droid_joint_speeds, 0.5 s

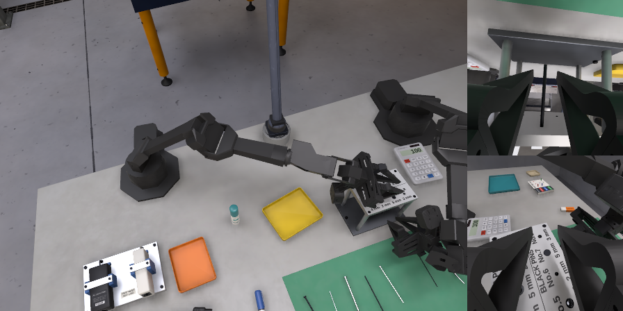R joints 63 50 43 27 24 144, 368 214 178, 24 88 -41, 97 -23 9, 28. L joints 22 54 53 32 121 -143, 415 229 59, -83 -15 -54, 19 -98 -1, 26. Camera 687 -226 905, -58 5 -82, 18 98 -7

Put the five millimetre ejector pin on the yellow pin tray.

[0.01, 0.03, 0.16, 0.41, -0.31, -0.22, 0.58, 0.03, 0.00, 0.25, 0.15, 0.03, -0.04, 0.61]
